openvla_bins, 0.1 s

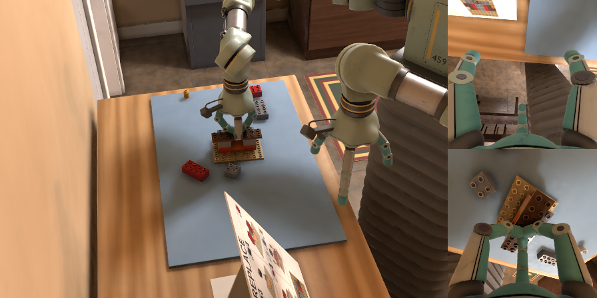R 33 -37 1533, 3 74 67, -9 -66 74, 0, tips 0 -6 129, 6 4 130, -6 4 130. L 242 37 1164, 4 74 67, -69 -46 55, 142, tips 0 82 147, 71 -41 147, -71 -41 147. Base. Camera 1066, -4 -74 -67

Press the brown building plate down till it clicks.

127 122 124 128 128 128 25 128 128 128 128 128 128 128 128 128 128 128 128 128 128 128 255 128 128 128 128 128 128 128 128 128 128 128 128
